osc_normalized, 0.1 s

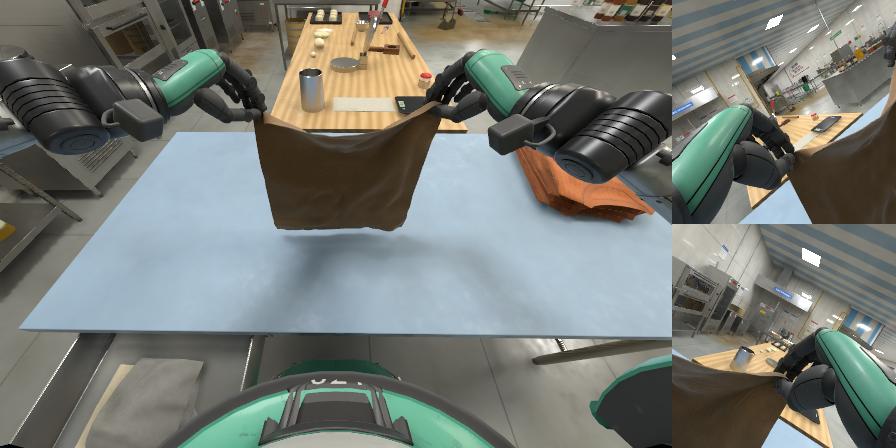R 492 -162 1158, 64 34 -69, 68 16 71, 0, tips 16 44 122, 21 56 125, 4 55 124, -12 52 122, -28 54 110. L 486 133 1153, 49 -45 -75, -68 35 -65, 0, tips 16 -43 121, 21 -56 124, 4 -56 124, -12 -54 122, -28 -56 110. Base. Head 0 48. Camera 113 0 1334, 61 0 -80, 0 -100 0

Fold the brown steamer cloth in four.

[-0.003, 0.000, 0.028, 0.000, 0.000, 0.000, 1.00, 0.000, 0.000, 0.000, 0.000, 0.000, 0.000, 0.000, 0.000, 0.000, 0.000, 0.000, 0.000, 0.000, 0.000, 0.000, -0.005, 0.008, 0.026, 0.000, 0.000, 0.000, 1.00, 0.000, 0.000, 0.000, 0.000, 0.000, 0.000, 0.000, 0.000, 0.000, 0.000, 0.000, 0.000, 0.000, 0.000, 0.000, 0.000, 0.000, 0.000, 0.000, 0.000]
